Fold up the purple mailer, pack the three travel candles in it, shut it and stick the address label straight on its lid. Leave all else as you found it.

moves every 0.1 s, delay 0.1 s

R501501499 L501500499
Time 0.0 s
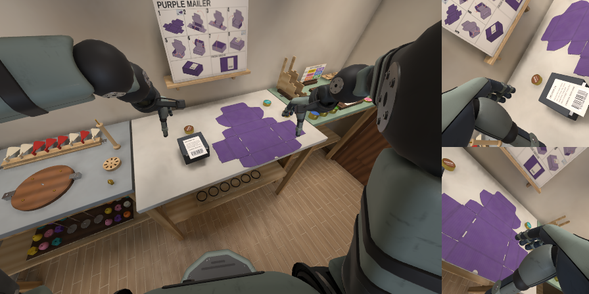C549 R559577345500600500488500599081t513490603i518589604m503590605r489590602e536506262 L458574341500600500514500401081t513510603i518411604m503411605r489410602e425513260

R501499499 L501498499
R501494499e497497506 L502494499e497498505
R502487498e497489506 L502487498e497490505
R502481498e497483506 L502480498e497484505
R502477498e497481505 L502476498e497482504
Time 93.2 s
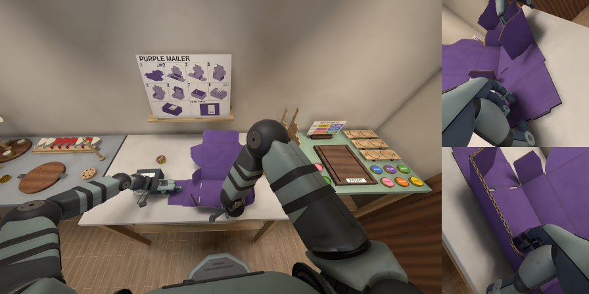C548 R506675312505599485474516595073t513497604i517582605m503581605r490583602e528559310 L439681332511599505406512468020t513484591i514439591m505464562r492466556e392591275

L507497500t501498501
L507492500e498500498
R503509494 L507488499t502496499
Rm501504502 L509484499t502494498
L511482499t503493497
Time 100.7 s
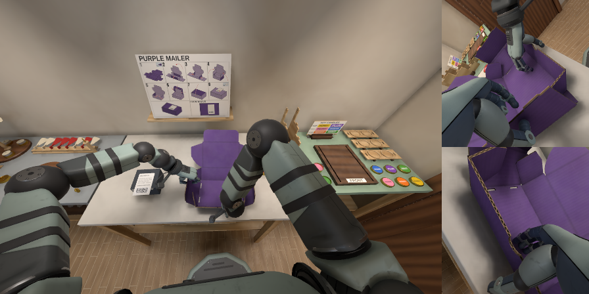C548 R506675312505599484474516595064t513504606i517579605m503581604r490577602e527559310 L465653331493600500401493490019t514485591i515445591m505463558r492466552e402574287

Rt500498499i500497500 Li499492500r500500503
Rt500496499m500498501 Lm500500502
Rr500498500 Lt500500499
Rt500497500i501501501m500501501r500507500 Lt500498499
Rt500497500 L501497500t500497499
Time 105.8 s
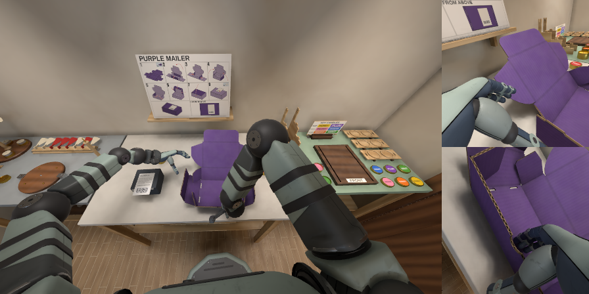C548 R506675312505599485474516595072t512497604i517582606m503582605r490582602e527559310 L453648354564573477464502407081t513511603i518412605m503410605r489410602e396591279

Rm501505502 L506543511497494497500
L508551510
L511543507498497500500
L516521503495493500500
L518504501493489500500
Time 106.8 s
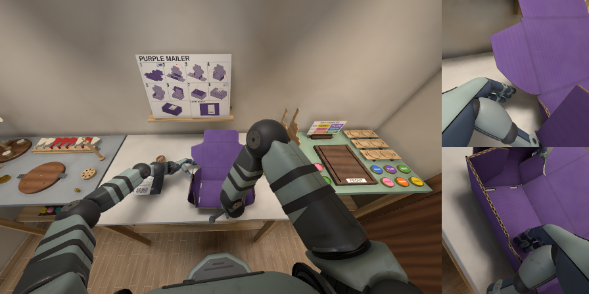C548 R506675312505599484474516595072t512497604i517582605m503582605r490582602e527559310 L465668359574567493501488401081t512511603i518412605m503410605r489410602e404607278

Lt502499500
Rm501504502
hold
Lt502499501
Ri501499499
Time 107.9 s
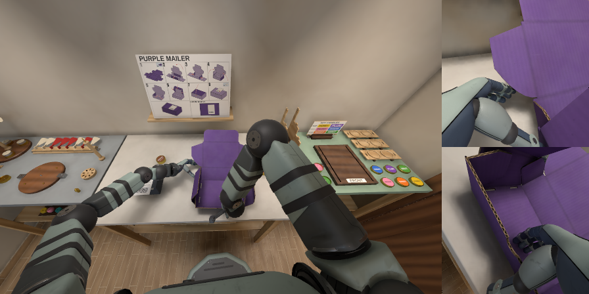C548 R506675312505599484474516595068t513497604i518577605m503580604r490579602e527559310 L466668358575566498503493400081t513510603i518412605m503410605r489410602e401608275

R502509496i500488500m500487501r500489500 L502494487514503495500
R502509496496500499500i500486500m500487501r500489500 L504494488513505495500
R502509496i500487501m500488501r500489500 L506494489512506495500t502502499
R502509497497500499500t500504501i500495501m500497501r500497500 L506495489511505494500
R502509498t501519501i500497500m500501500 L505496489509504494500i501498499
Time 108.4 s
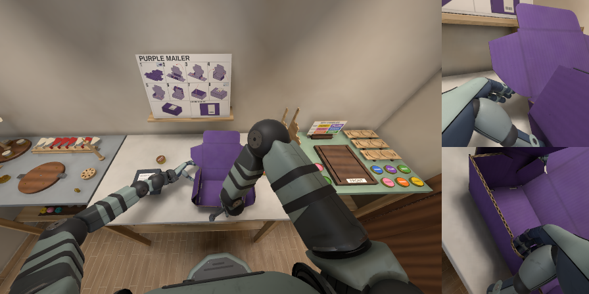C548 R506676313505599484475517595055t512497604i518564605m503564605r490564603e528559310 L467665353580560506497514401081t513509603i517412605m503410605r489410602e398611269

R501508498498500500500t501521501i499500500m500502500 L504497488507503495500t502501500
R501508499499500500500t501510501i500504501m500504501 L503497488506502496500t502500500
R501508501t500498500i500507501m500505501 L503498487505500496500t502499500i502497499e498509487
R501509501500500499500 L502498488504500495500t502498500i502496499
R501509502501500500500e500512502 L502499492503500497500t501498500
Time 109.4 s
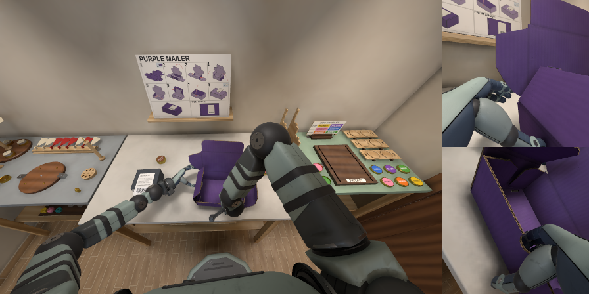C548 R505677315503599489474512596039t512506605i517555603m504560602r490561602e530563312 L468663346586549511495530405081t513506603i517409604m503410605r489410602e397616262

Rt500504500i500507503m500504503 Li502501500
R501508499t501507499i500504502m500500502r500498500
Rt500507499i500504502m500500502r500495500
Rt500508499i500502502m500498502r500492500 Li501500500
hold
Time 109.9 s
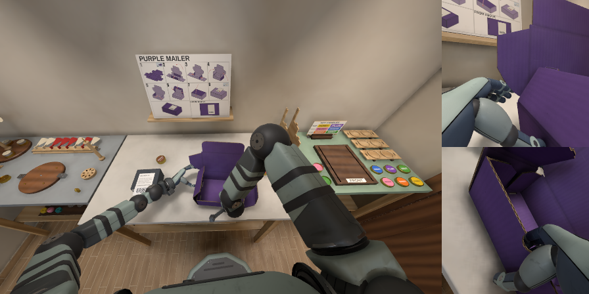C548 R505677316502600492474509596030t513513604i517552603m504558602r490559602e530564312 L469663345586549511495530405081t513507603i518410604m503410605r489410602e397616261

Rt500505500i500502502m500498502r500494500
Rt500504500i500502502m500498502
R502508495498500499500t500504500m500498502r500497500
R502508495t500504500i500502502m500498502r500497500 Li501501500
Rt501504500i500501502m500497502r500497500
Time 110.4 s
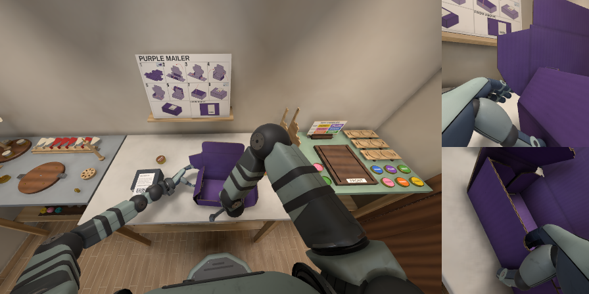C548 R505677317502600492474508596021t513519604i517549603m504555603r490552602e530564312 L469663345586549511495530405081t514507603i518411604m503410605r489410602e397616261

Rr500497500 Li500502500
Rt500505499i500500501m500496501r500497500 Li500503501
Rt500505499r500497500 Lt500499500i500505502
Rt500504499m500497501r500497500 Li500507502
Rt500502500m500499501
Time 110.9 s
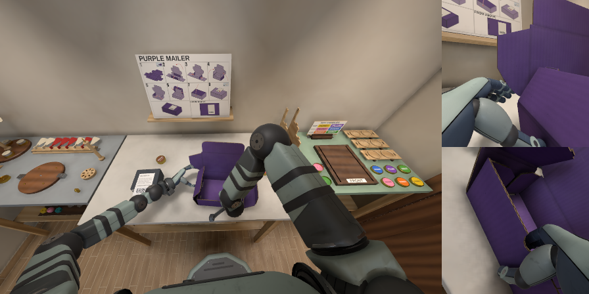C548 R504677317502600493474508596015t513521604i517547603m504550604r490547602e530564311 L469663345586549511495530405081t513507603i518413604m503410605r489410602e397616261

Rt500501500i501501501 Lt501500500
Rt500501500i501502501m500501501 Li500505501
Rt499500500 Li500505502
Rt499500500 Li500506502
Ri500502502 Li500503500
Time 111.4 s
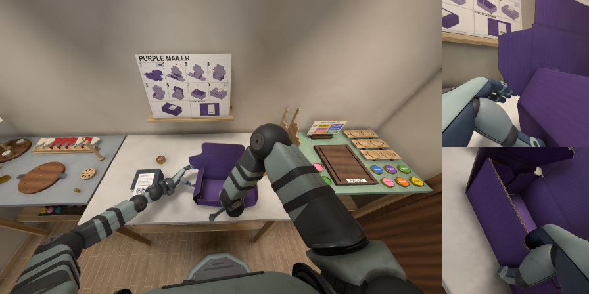C548 R505677317502600492474508596015t513520604i517547603m504549604r490545602e530564311 L468663345586549511495530405079t513507603i517419606m503410605r489410602e397616261

hold
Rt500499500i500503502 Li500499499
Li500498500
hold
hold
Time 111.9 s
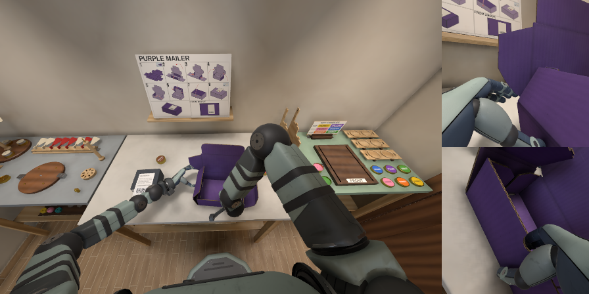C548 R505677317502600492474508596016t513519604i517547604m504549604r490545602e530563312 L468663345586549511495530405079t513506603i517420606m503410605r489410602e397616261

Li501501500
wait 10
Li500501500
hold
hold
hold
Li501501501
Li501502501
hold
hold
Li501501500
hold
Li501500500
L502499500499500500500
L505496502492502501500
R503510493 L509492504485503501500i500499500
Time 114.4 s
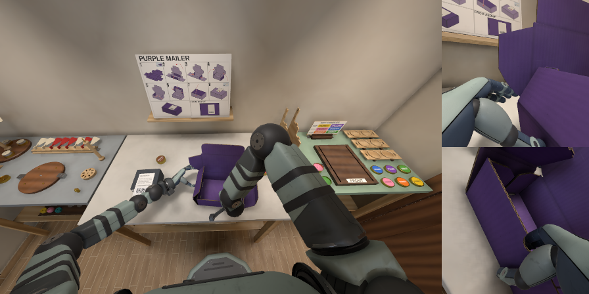C548 R505677317502600492474508596017t513519604i517547604m504549604r490545602e531563312 L469663345586549510495529404079t513507603i518420606m503410605r489410602e397615262

Rm500502501 L509490503481502500500
L508491500481500499500
L507492500482497498500
L507492502484493498500
L508494507487490500500i500499499
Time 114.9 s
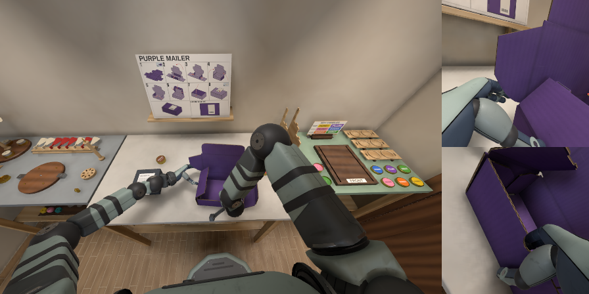C548 R505677317502600493474508596016t513519604i517547604m504548604r490545602e531564312 L472659346588548495496497400080t513507603i517419606m503410605r489410602e396609267

L507496511491489501500
L507497514494489502500
L507499513497490502500
L508501509503489502500i500501500e507511499
L508504503509488502500i500502501e506518491
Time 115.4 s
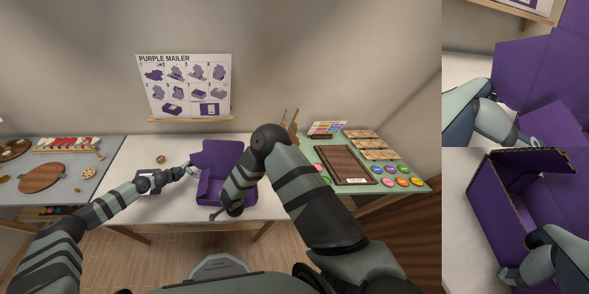C548 R505677317502600493474508596017t513519604i517547604m504549604r490545602e531564312 L475657352587549506515485402081t514507603i517418605m503410605r489410602e398610269

L506507499515491501500i500502501e506521487
L504509497518497500500t499499500i500502501e507520487
L501509493515503500500i500503501
L498507488512507501500t496499500i500502500
L496506485510509501500i500501500
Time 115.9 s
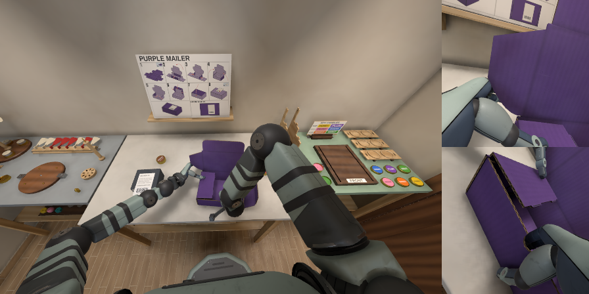C548 R505677317502600493474508596017t513519604i517547604m504549604r490545602e531564312 L476659353586545523522506403078t518506603i517420606m503410605r489410602e400617265

L495508485509510501500t493502500i500499500
L494509489512511500500t492502499i501500500
L494510494514511500500t491503499i500499500
L497510496510507501500t489503499
L500510496505503502500
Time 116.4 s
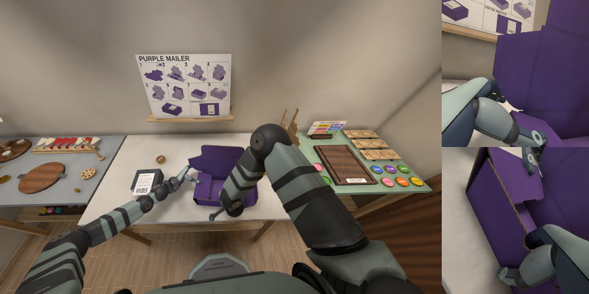C548 R504677317502600493474508596017t513519604i517547604m504549604r490545602e530564312 L473660348590540515504527404073t522501604i517420606m503410605r489410602e400618263

Li500499500
Lt485505498
L500510496501500501500t484505498
Lt483505498i501499499
Lt482505498
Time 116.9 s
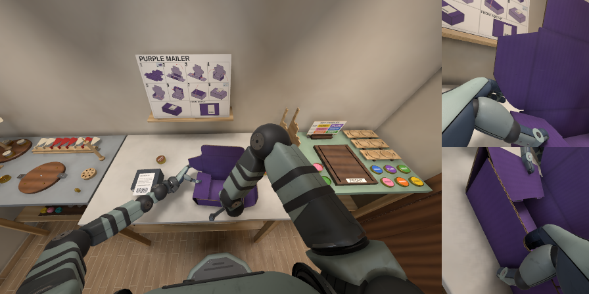C548 R504677317502600493474508596017t513519604i517547604m504549604r490545602e530564312 L473660348590540515503528404073t523500604i517418606m503410605r489410602e399618264

Lt481505498
Lt480505498
Lt479505498
Lt478504497i500501501
Lt477504497i500502501
Lt477504497i500503501
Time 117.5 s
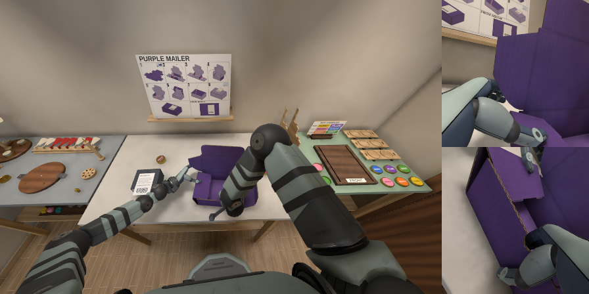C548 R504677317502600493474508596017t513519604i517547604m504549604r490545602e530564312 L473660348591540515503528404073t521499604i518417606m503410605r489410602e399618264

L500511497t477504497
Lt476504496i500502500
Lt475504496
Lt474503496i500501500
Lt473503496
hold
Lt472503495
Rt500501500i500502501m500500501 Lt471503495
Rr499499500 Lt472503495
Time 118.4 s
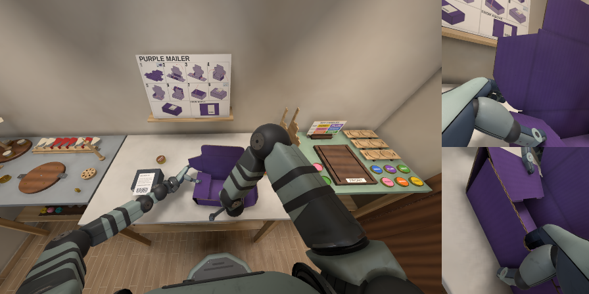C548 R504677318502600493474508596017t513519604i517547604m504549604r490545602e530564312 L473660348591539515504527404071t520499604i517421606m503410605r489410602e399618264

Lt473503495
Rr500499500 Lt474503495
hold
Lt474504495
Lt475504495
Lt475504496
Lt476505496i500501500
Lt477505496
Lt478505496
Lt479505497
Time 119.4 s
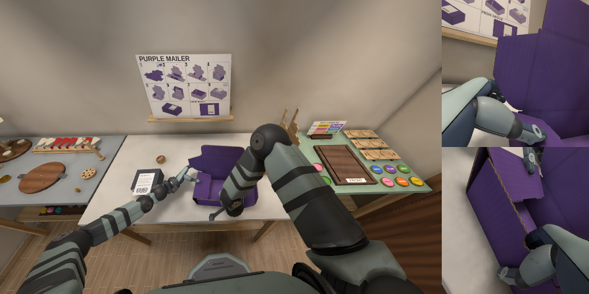C548 R504677318502600493474508596016t513519604i517547604m504549604r490544602e530564312 L473660348591539515504528404070t522499605i517421606m503410605r489410602e400618264

Lt480505497
Lt481506497
Lt482506497i501501501
Lt483506498
Lt483506498
Lt484506498i500501500
Lt485506498
Lt486506498i500499500
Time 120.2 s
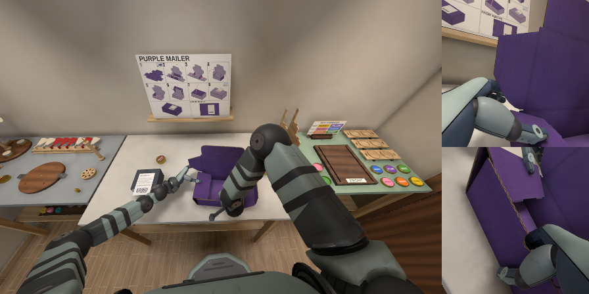C548 R504677317502600493474508596016t513519604i517547603m504548604r490544602e530564312 L473660348591540515503528404070t523499605i518422607m503410605r489410602e400618263

Lt487506499
Li499498499
Lt486505499
Lt485505498i499498499
Lt484506498i500499500
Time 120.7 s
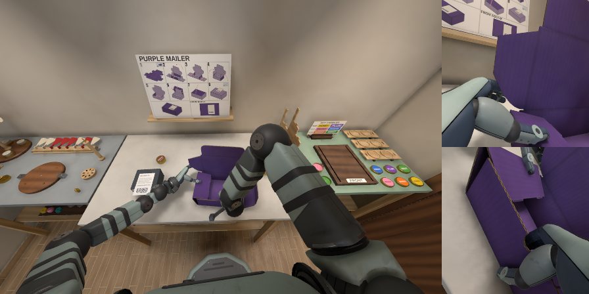C548 R504677317502600493474508596016t513519604i517547603m504548604r490544602e530564312 L473660348590540515503528404072t523499605i517419606m503410605r489410602e400618263

Li500501501
hold
R502509494 Lt484506498i501501500
R501504496499500499500t500501500i501504502m500503502r500503500
R500495498500500500500i501508502m500507502r500508500 Lt483506498i501499499
R500477499i500510501m500509501r500509500
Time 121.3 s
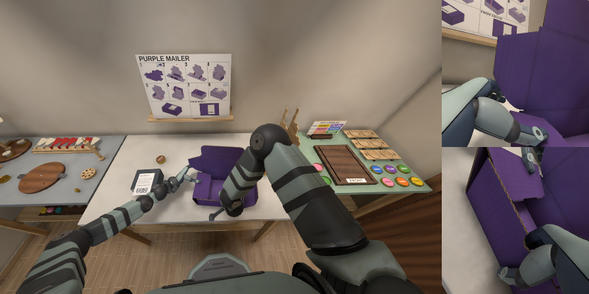C548 R504677317502600493474508596017t513520604i517548604m504549604r490546602e530563312 L473660348590540515503528404072t523499604i517419606m503410605r489410602e399618263

R501459500501500501500t500501500r500508500 Li500500501
R505453499502496501500i500504500r500507500 Lt482505498i500502501
R510459499504491502500r500505500 Li500501500
R515472500505486503500 Lt482505498
R518483501506484504500 Lt481506498i500498499
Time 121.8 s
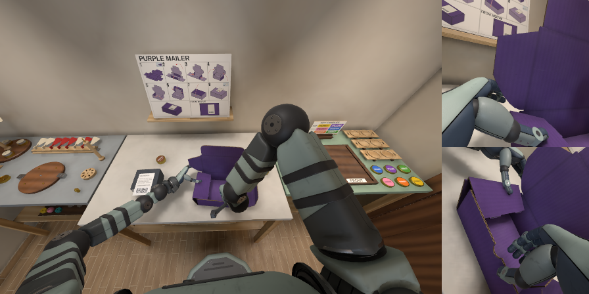C548 R506660317501600496469504595025t513521604i518557605m504558605r490557602e535547309 L473660348590540515503528404072t523499604i517420606m503410605r489410602e400618263

R520489502507483504500 Li500499500
R520491502507483504500 Lt481505498i500499500
R520491502507483504500e573513497 L500510496t480505498
R519491502508483505500e571517492 Li500501500
R519490502508482505500
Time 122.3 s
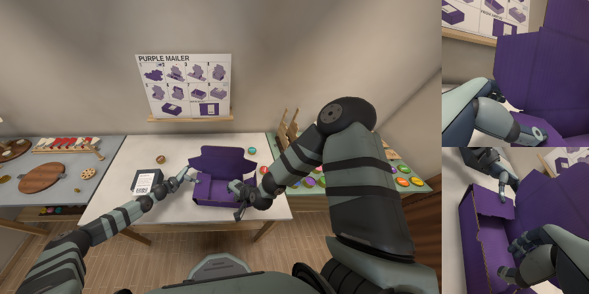C548 R516652318492599507441489580024t513521604i518558605m504558605r490558602e573548309 L473660348590540515503528404073t522499605i517418606m503410605r489410602e399618263

R518491502508483505500 Lt479505497i500501500
R511494502506489503500 Li500502501
R503498501503495501500 Lt480505498
Lt482506498
Lt483505498i501500500
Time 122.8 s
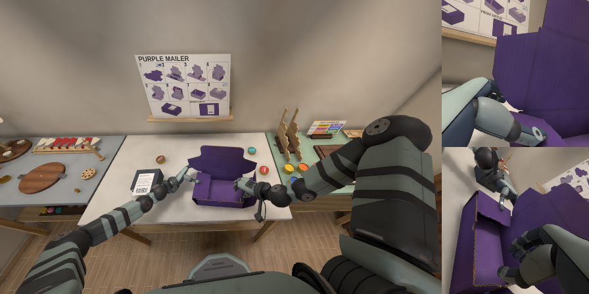C548 R521649319484598514427479565024t513521604i518558605m504558605r490558602e588552304 L473660348591540515504528404072t522499605i517420606m503410605r489410602e399618263

hold
Li501499499
Li500499499
R500500499 Li500498499
Li500499500
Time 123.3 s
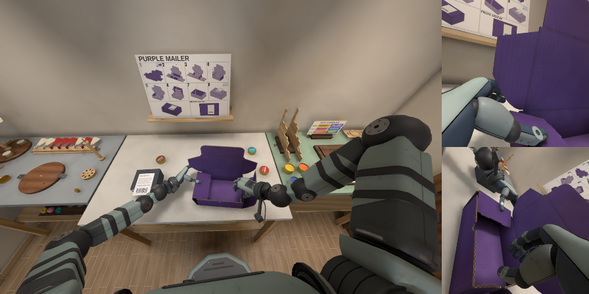C548 R521649319484598514427479565024t513521604i518558605m504558605r490558602e588552304 L473660348590540515503528404072t522499604i518419606m503410605r489410602e399618263

hold
Lt481505498i500502501
hold
Li500503501
Lt481505498i500502500
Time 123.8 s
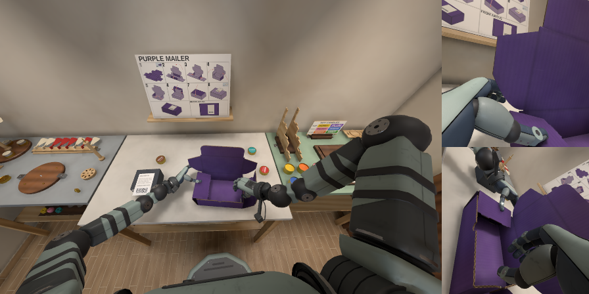C548 R521649319484598514427479565024t513521604i518558605m504558605r490558602e588552304 L473660348590540515503528404072t522499604i518419606m503410605r489410602e399618263

Li500501500
Lt478505498
Lt480505498
hold
Lt480505497
hold
Lt481505498
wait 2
Lt481505498
Lt482506498
Li500499500
Lt481506498
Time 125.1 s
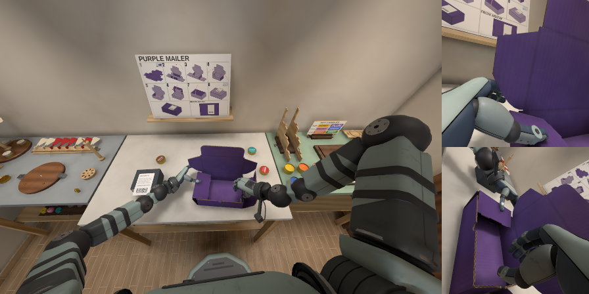C548 R521649319484598514427479565024t513521604i518558605m504558605r490558602e588552304 L473660348590540515503528404072t523499605i517419606m503410605r489410602e399618263

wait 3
Lt480505497
hold
Lt478505497i500500499
Lt478504498
Li500499500
Lt478505497i500502501
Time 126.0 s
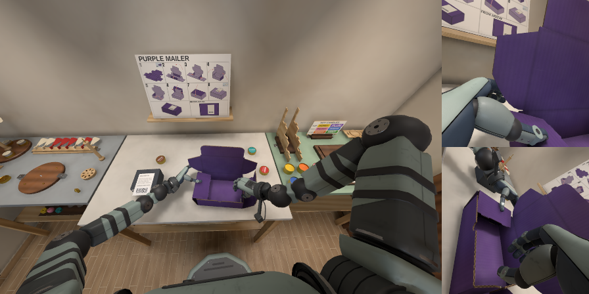C548 R521649319484598514427479565024t513521604i518558605m504558605r490558602e588552304 L473660348591540515504528404072t522499605i517418605m503410605r489410602e399618263

Lt480505497
Li500502501
Lt481505497
Li501500500
Lt480505497
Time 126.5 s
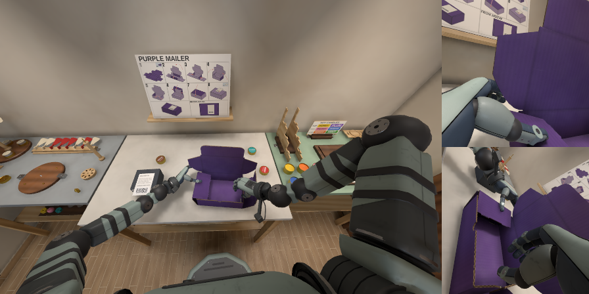C548 R521649319484598514427479565024t513521604i518558605m504558605r490558602e588552304 L473660348591540515504528404072t522499605i518420606m503410605r489410602e399618263

Lt481505497i501499499
Lt483506498
Lt484506498
Lt485506498i500501501
Lt486507498i499502501
Lt486507498
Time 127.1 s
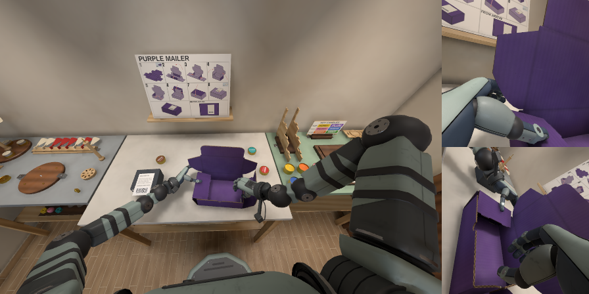C548 R521649319484598514427479565024t513521604i518558605m504558605r490558602e588552304 L473661348591540515504528404072t524499605i518419606m503410605r489410602e399618263

Lt487507498i499500500
hold
Li500499499
Li501499499
hold
Li501501501
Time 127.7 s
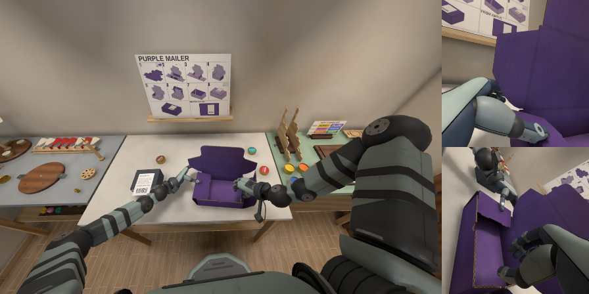C548 R521649319484598514427479565024t513521604i518558605m504558605r490558602e588552304 L473661348590540515503528404072t525499604i517418605m503410605r489410602e399618263

Li500502501
hold
Li500501500
hold
Li500499500
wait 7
Li500500499
Li500499499
hold
Li500502501
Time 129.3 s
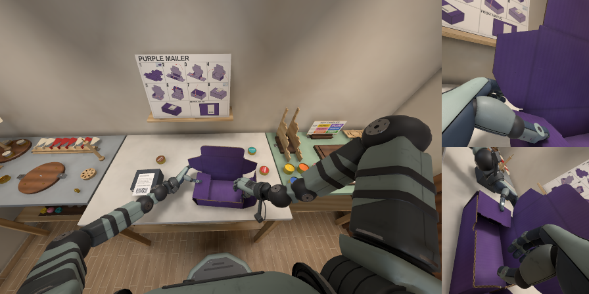C548 R521649319484598514427479565024t513521604i518558605m504558605r490558602e588552304 L473661348590540515503528404073t525499604i517418605m503410605r489410602e399618263

hold
Li500504501
Li500501500
hold
Li501500500
Li500501501
hold
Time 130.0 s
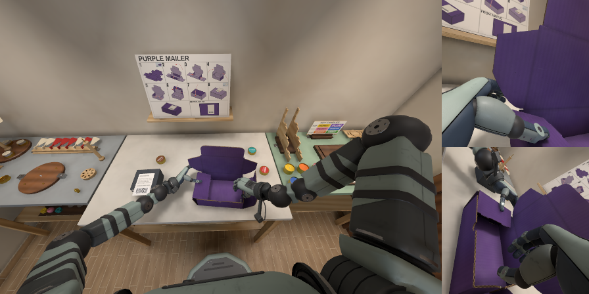C548 R521649319484598514427479565024t513521604i518558605m504558605r490558602e588552304 L473661348590540515503528404072t525499604i518420606m503410605r489410602e399618263

Li500500499
Li500499499
Li500498499
Li500500501
Li500501501
